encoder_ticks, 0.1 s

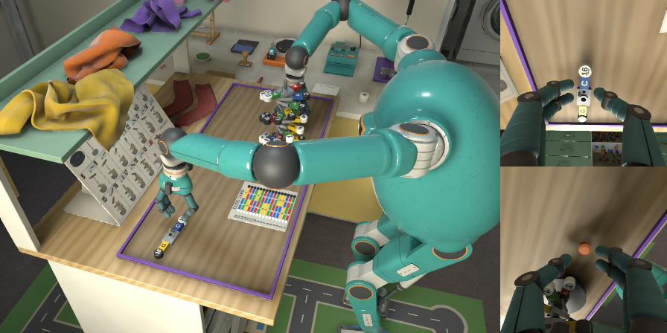R joints 109 69 -87 122 93 -76 -130, 418 -163 67, 0 0 -100, -89 -45 0, 35, tips 0 -26 146, 12 25 147, -12 25 147. L joints 112 68 -101 73 -77 72 -159, 611 355 65, 5 8 -100, -99 10 -5, 29, tips 0 24 145, 12 -22 146, -12 -22 146. Torso joints 418. Base. Camera 185 1049 930, 23 -72 -66, -95 -30 0
3283,2829,1053,3440,3101,1186,569,35,0,-26,146,12,25,147,-12,25,147,3319,2817,897,2877,1166,2866,238,29,0,24,145,12,-22,146,-12,-22,146,418,0,0,2048

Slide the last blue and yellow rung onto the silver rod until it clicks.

3283,2829,1052,3439,3101,1186,569,35,0,-27,146,12,25,147,-12,25,147,3318,2817,897,2877,1165,2866,233,29,0,25,146,12,-22,146,-12,-22,146,418,0,0,2048
